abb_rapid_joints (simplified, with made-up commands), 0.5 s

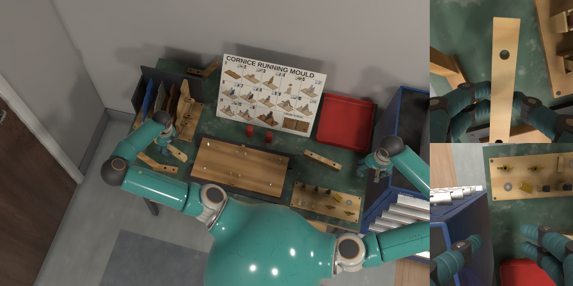R joints 117 89 -72 121 111 -95 -34, 411 -255 219, 1 0 -100, -8 100 -1, 40, tips 0 -29 146, 12 28 147, -12 28 147. L joints 90 127 -89 119 -76 66 -5, 310 515 80, 0 -1 -100, 97 -25 0, 17, tips 0 17 145, 12 -16 146, -12 -16 146. Torso joints 413. Base. Camera -332 9 1718, 40 19 -90, 36 -93 -3
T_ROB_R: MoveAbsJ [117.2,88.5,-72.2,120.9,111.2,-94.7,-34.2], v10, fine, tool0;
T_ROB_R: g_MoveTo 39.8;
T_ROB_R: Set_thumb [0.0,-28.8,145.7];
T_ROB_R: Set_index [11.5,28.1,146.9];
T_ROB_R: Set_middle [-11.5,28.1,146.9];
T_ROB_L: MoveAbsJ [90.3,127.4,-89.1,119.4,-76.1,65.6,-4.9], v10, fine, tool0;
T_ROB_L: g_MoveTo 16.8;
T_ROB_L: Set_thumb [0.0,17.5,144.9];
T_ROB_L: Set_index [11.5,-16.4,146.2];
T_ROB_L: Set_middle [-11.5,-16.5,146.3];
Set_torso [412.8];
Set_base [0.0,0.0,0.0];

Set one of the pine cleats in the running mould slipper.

T_ROB_R: g_MoveTo 40.1;
T_ROB_R: Set_thumb [0.0,-29.0,145.8];
T_ROB_R: Set_index [11.5,28.4,147.0];
T_ROB_R: Set_middle [-11.5,28.4,147.0];
T_ROB_L: MoveAbsJ [92.6,119.1,-77.8,132.9,-78.0,73.1,-10.4], v300, fine, tool0;
T_ROB_L: g_MoveTo 2.1;
T_ROB_L: Set_thumb [0.0,3.3,139.0];
T_ROB_L: Set_index [11.5,-5.4,142.2];
T_ROB_L: Set_middle [-11.5,-5.6,142.3];
